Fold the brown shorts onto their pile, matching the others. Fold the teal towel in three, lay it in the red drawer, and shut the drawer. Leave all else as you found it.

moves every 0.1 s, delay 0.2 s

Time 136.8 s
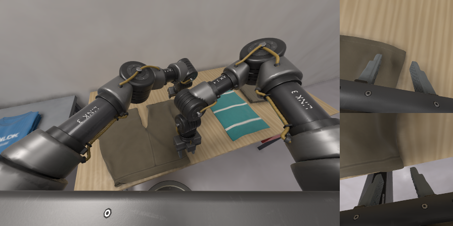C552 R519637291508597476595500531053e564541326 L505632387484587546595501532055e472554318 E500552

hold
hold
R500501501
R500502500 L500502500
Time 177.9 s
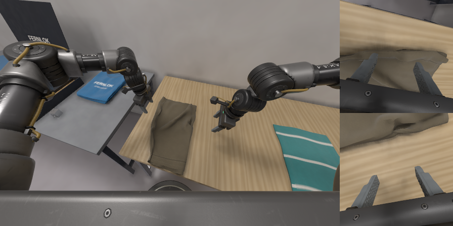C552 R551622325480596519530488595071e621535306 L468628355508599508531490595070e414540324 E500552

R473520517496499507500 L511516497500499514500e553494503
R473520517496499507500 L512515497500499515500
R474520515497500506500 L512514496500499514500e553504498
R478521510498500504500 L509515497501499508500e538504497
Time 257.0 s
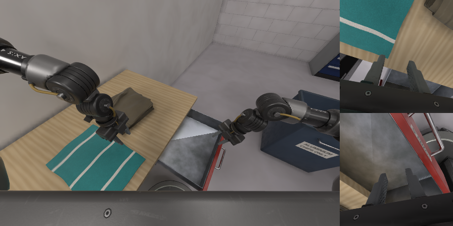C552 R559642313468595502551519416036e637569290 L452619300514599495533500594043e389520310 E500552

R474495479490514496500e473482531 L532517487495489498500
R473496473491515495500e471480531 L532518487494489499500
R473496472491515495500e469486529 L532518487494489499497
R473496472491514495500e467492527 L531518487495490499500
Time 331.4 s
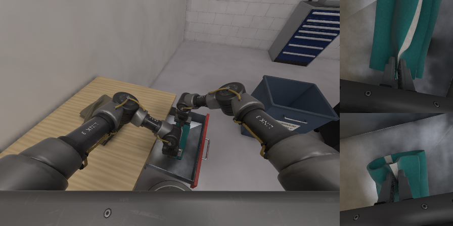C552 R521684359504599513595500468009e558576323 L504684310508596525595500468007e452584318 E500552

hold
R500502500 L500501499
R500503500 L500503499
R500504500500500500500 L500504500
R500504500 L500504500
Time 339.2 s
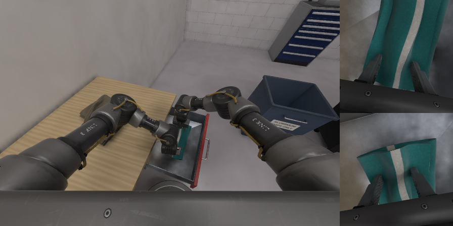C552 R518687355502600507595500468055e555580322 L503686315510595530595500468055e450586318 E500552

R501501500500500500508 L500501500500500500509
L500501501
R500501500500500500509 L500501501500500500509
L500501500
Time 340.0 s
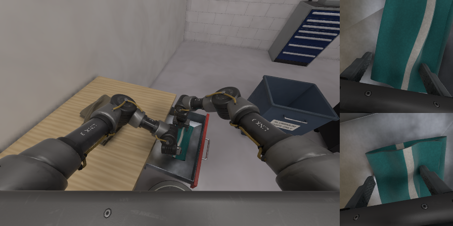C552 R518688355503600507595500468088e555580322 L503687315510595530595500468092e449586318 E500552

hold
R503488500 L502488498
R506475501 L504475495
R507469502 L505469494500500500500
R507469501 L504469494
R507469502 L504469495
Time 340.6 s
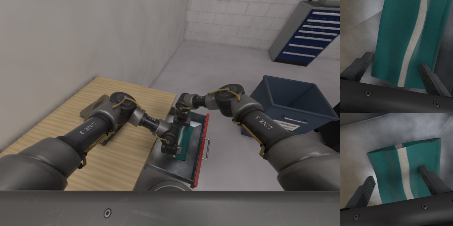C552 R520681356503600507595500468088e560573324 L504680313510595529595500468092e451581319 E500552

R506471502 L504472495
R504482501 L502483497
hold
L500500500
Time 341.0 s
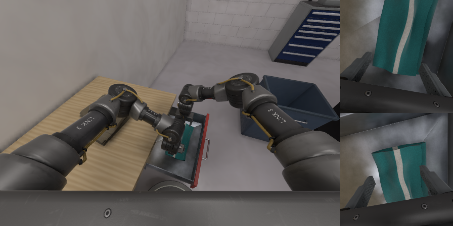C552 R523668356502600507595500468088e565565326 L506667311510595530595500468092e453574321 E500552

hold
L500500500
hold
R499505498500500500488 L501505502501500499486
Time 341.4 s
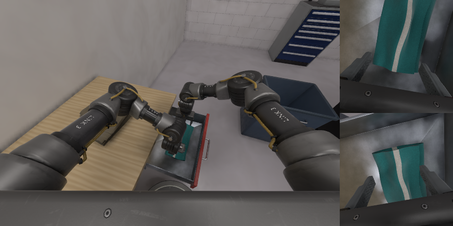C552 R523668356502600507595500468088e565565326 L506667311510595529595500468092e454574321 E500552

R498513495499500500500 L501513505502500499500
R497519493498500500476 L501520506503500498473
R497521492 L502521507504500497500e498514495
R497521492499500500486 L502521507505500498482
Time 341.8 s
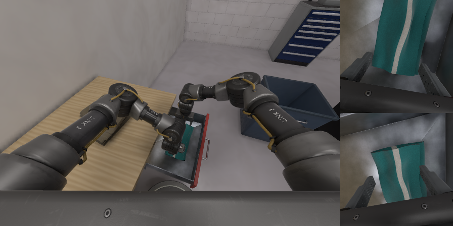C552 R522672355502600506595499468074e564569325 L507671313511594531595500468077e452578320 E500552

R498521492498500500500 L503521507505500498500
R499516494 L502516505503500498500
R499508497 L500507502
hold
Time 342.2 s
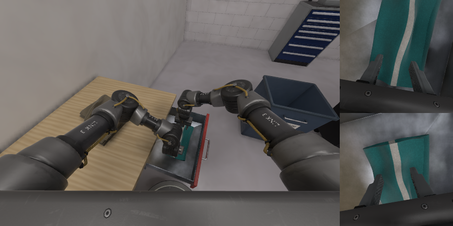C552 R521681352503600503595498468052e561575323 L507680316514592537595499468051e452584318 E500552

hold
hold
R500501500 L500501500
R500503500 L500504500
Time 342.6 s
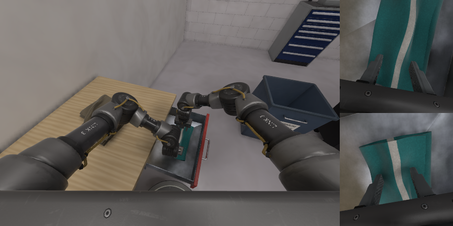C552 R521682351503600503595499468052e561576323 L508681316514591538595499468051e451584318 E500552

R500505500 L500505500
R500505500 L500505500
R500505500 L500505500
R500505500 L500506500
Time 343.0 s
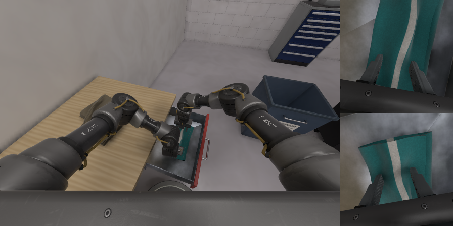C552 R521683351502600503595499468052e560577323 L508683316514591538595498468051e451586318 E500552

R500506500 L500506500500500499500
R500506500 L500505500
R500504500 L500504500
R500502499
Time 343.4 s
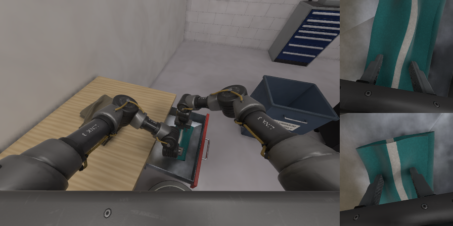C552 R521686352502600503595499468052e559579322 L508685316515591538595498468051e451587317 E500552

hold
R500500500
hold
hold
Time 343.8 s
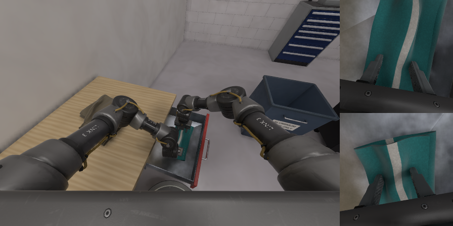C552 R521687351502600503595499468052e559579322 L508686316515591538595498468051e451587317 E500552

R500501500 L500501500
hold
R500502500 L500501500
R500502500 L501501500
R500502500
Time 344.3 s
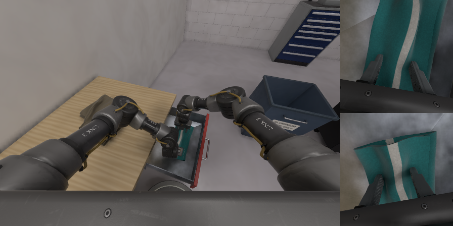C552 R521687352502600503595499468052e559580322 L508686316515591538595498468051e451588317 E500552

R500502500 L500501500
hold
R501500500500500500504 L501501500500499500505
R502500499 L502501500
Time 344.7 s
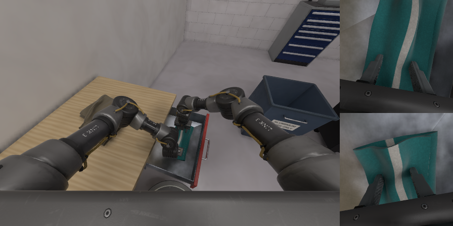C552 R521688352503600503595498468052e559580322 L508687316515591538595498468051e451588317 E500552

R502501499500500500509 L503501500501500500510
R502501499 L503500500
R503500499500500500504 L503501499500500500505
R503501499 L503501499
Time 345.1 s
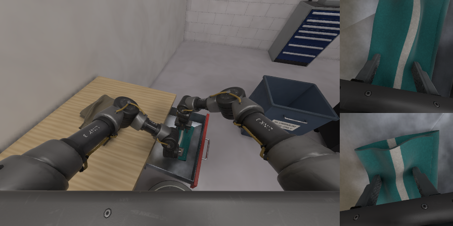C552 R522688351503600503595498468061e559580322 L509687316515591539595498468061e452588316 E500552

R503501499500500500505 L503501499500500500505
R502501499
R502501500500500500504 L502501500500500500505
R503502499 L503501500
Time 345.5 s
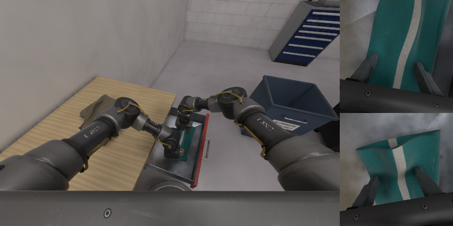C552 R523688351503600503595498468070e561580322 L510687316515591538595498468071e453589316 E500552

hold
hold
hold
R501486500 L500486499e494501501
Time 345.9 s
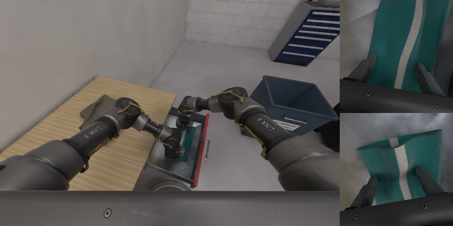C552 R524688351503600503595498468073e561580322 L511687316515591538595498468076e453589316 E500552

R501471500 L501471499e493495504
R500464501 L500465500e498486506
R500464499500500500497 L500464500500500501496e503481508
R502463496499502501500 L497463499e506474509
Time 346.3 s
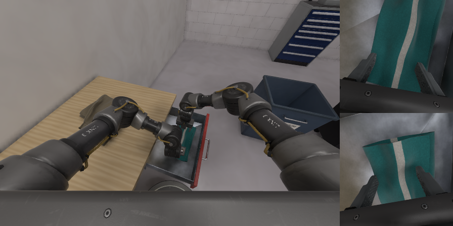C552 R524678351503600503595498468074e565573324 L511677315515591538595497468076e451586317 E500552

R503463492497505503500 L494464497500500500496e509462511
R505463490497506504496 L492463496e513452510
R505463489497506504493 L490463496500500501496e512452508
R505462489497506504500 L490463496e512450505
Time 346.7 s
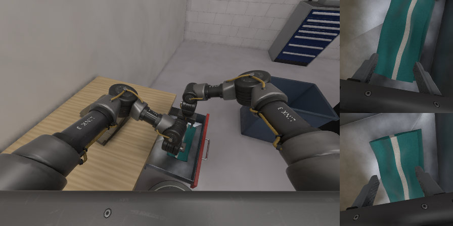C552 R525662348499600501593501463067e574562325 L508661314516591538595497468068e455571322 E500552

R504463490497506504496 L490463495500500500496e510449503
R505463490497505503500 L491463495e510448500
R504466490497505503500 L491466496e507454498
R502479494 L494479498
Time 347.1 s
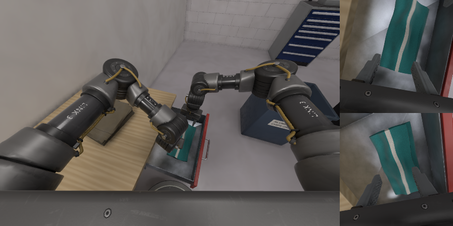C552 R527646343494600498589504455060e584553325 L504645312516591539595497468060e459549323 E500552

R501493498498501501500 L498493499
hold
L500500501
hold
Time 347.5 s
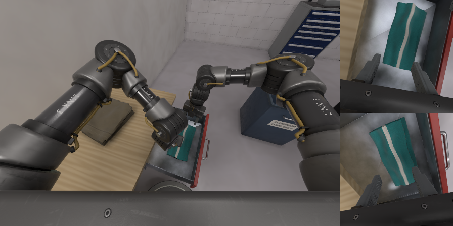C552 R528640342491600495587505452060e587550324 L503640312515591538595497468060e459542323 E500552

R500500499
hold
hold
R500500499
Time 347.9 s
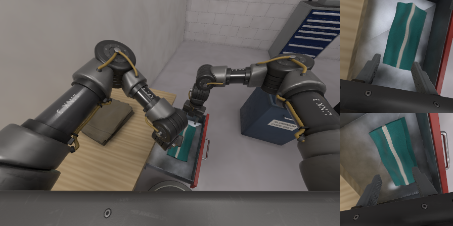C552 R528640342491600495588505452060e587550324 L503640312515591538595497468060e459542323 E500552

R500500499
hold
hold
R509501492502500503495 L488492504499500501500
R519503484504500506490 L475484508498501502500
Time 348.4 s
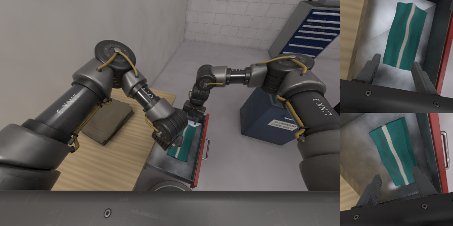C552 R528640341491600495588505452060e587550324 L503640312515591538595497468060e459542323 E500552

R523503480505500508500 L471480509498502502500
R523503479505500508495 L471480508498502502500
R523503480505501508500 L470481509498502502500
R522503481504500508497 L470482509498501502500
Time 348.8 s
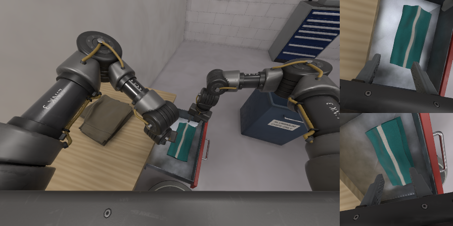C552 R536642335483598501587516453045e605553317 L493633315514592536594499466060e444534325 E500552

R523508483505499510500 L472484509497501502500
R524512487506498511496 L474487508497502502500
R526514488507497511500 L475489508498502501500
R526514488507497511496 L475489508498501501500e463490493
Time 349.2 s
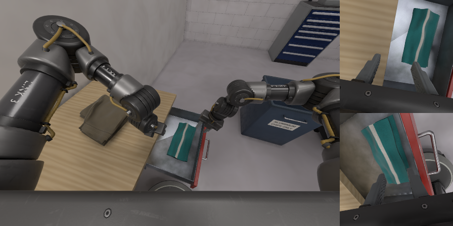C552 R546644327470595508584531455038e626559304 L481626319512594532593500464060e426528324 E500552

R525514487507497512500 L474489508498501501500e464489491
R523514487508497511500 L475489508498501501500
R517517485511501508500 L481494505498501501500
R510521482513505506500 L486498504
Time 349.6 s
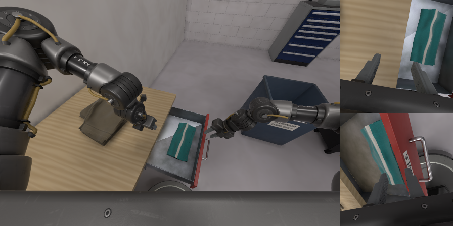C552 R557650322454587516579549463034e642566283 L469621322511595529593500462060e410525320 E500552

R507523480514507505500 L489500504499501500500
R506523480515507504497 L489500504
R507522480515507504500 L489500503499500501500
R507522479516508504500 L489500503499500501500
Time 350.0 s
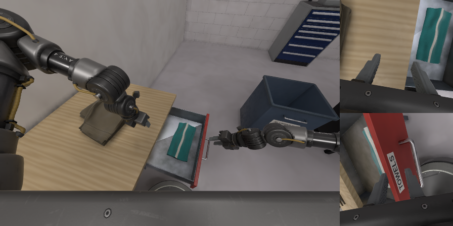C552 R561660314448578535572562469034e649575266 L463620324512596527592500461060e402525318 E500552

R508523480516508504500e497529476 L489500504499501501500
R508522481514507504500e493530482 L489500504
R504513488510505503500 L493500502499500500500
R500505495504502501500
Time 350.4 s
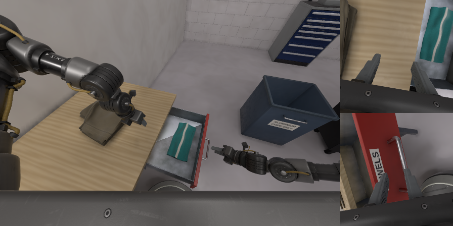C552 R565669306449565557566572476031e648586255 L458620326511596526592501460060e397526316 E500552

hold
hold
hold
hold
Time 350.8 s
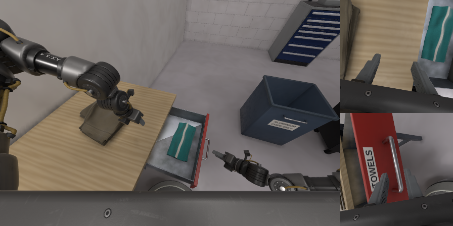C552 R566671304450561562564574479031e648588254 L457619326511596525592500460060e396526315 E500552

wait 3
R499500501
R498502503
R497503504
R497503504
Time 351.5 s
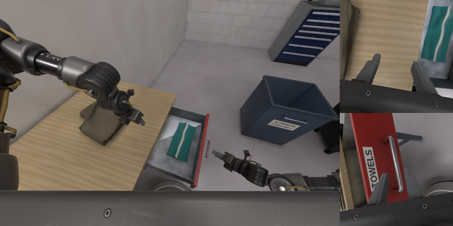C552 R565671304450561562564574479031e647588255 L457619326511596525592500460060e396526315 E500552

R497503503
R497503503
R497503504
R497503504
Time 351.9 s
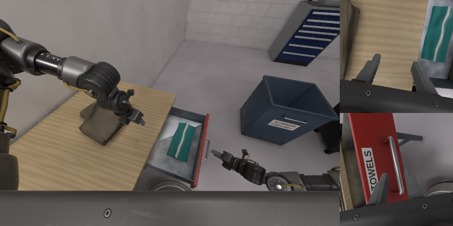C552 R564673306450561562564574479031e646590256 L457619326511596525592500460060e396526315 E500552

R497504504
R497504503
R498503503
R498503503
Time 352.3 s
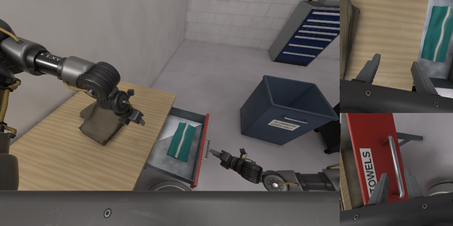C552 R563674307450561562564574479031e645592257 L457619326511596525592500460060e396526315 E500552

R497503504
R497503504
R497503504
R497504503
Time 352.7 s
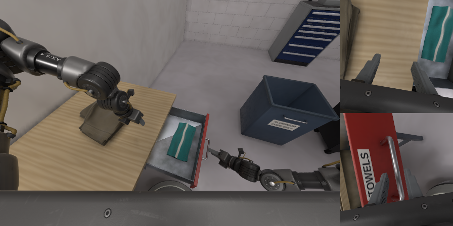C552 R562676309450561562564574479031e644593258 L457619326511596525592500460060e396526315 E500552

R497504503
R497503503
R497503503
R497503503
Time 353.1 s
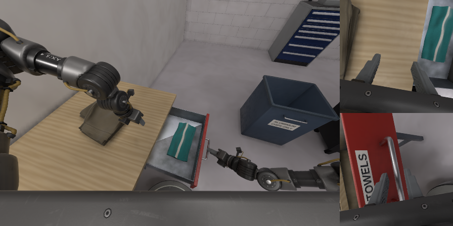C552 R560678310450561562564574479031e643595260 L457619326511596525592500460060e396526315 E500552

R497503503
R498503504
R497504504
R497503503500500501497
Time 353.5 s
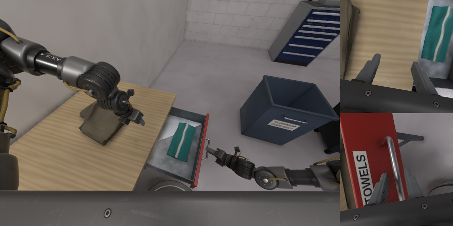C552 R559679312450561562564574479031e641596261 L457619326511596525592500460060e396526315 E500552

R497503503
R497504503
R497504504
R498503503
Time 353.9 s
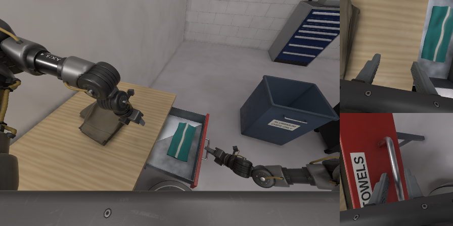C552 R558680313449560562563575479028e640598262 L457619326511596525592500460060e396526315 E500552

R498501502
hold
R500500500 L500500500
hold
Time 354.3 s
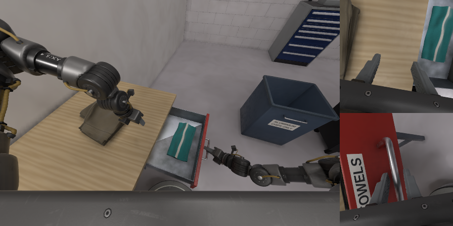C552 R557682314449560562563575479028e639599263 L457619326511596525592500460060e396526315 E500552

hold
hold
R501500500
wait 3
R500500500500500500493
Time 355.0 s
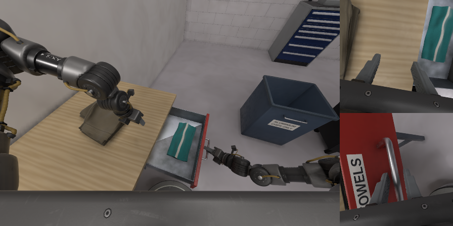C552 R557682314450560562563575479028e639598263 L457620326511596525592500460060e396526315 E500552

hold
hold
R500500500500500500493
hold
R500500500500500500495
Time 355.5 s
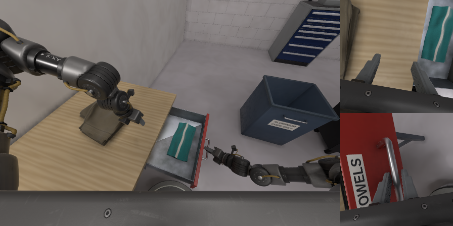C552 R557682314449560562563575479014e639598263 L457620326511596525592500460060e396526315 E500552

hold
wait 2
R500500500500500499496
hold
hold
